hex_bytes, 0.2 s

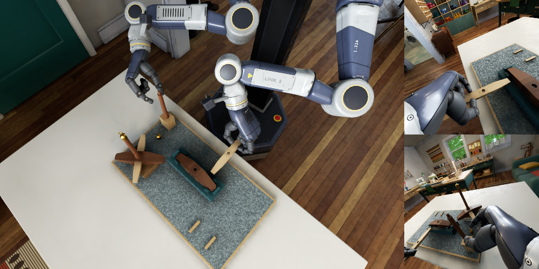R -154 595 412, 57 57 -59, -72 0 -70, 12, tips 15 27 124, 15 66 126, 6 43 74, -10 40 66, -22 39 59. L 86 670 276, -22 95 -22, -74 -1 67, 7, tips 18 -31 107, 18 -62 108, 6 -44 64, -10 -41 57, -21 -41 52. Base. Camera 733, -2 90 43, 100 2 0

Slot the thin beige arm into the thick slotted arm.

7FD8017FD800800800DF38008008008008008008008008008008008008008008007DB94185780C7F3820FFF8008008008008008008007F37F7800800800800800800800800800
